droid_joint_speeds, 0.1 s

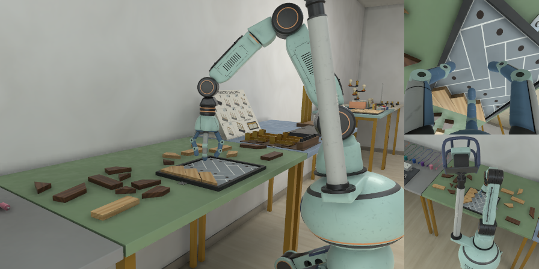R joints -24 11 116 -5 43 -154, 367 171 851, 1 2 -100, -100 -3 -1, 69, tips 0 -42 147, 37 22 147, -37 21 147. Torso joints 147. Base. Camera -335 1126 1130, 59 -79 -17, -80 -61 2

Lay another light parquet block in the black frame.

[0.60, 0.24, -0.47, 0.19, 0.22, 0.48, 0.51, 0.000, 0.000, 0.000, 0.000, 0.000, 0.000, 0.000, 0.000, 0.000, 0.000, 0.000, 0.000, 0.00]
